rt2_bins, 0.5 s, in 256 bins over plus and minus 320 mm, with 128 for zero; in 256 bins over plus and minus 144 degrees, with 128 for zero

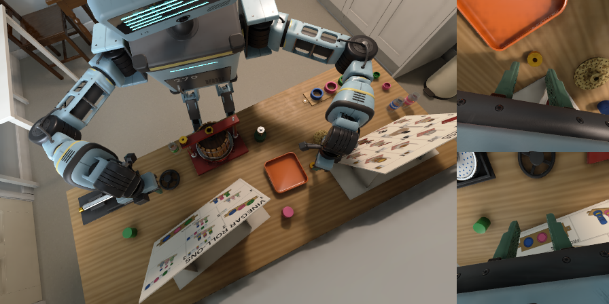R 539 -223 178, 1 0 -100, -25 97 -1, 42. L 522 379 73, 0 0 -100, -83 55 0, 42. Base. Camera 706 65 851, -36 -1 -93, 19 98 -9

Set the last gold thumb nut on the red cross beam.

0 128 128 128 128 128 128 157 127 129 122 128 128 128 158 128 128 128
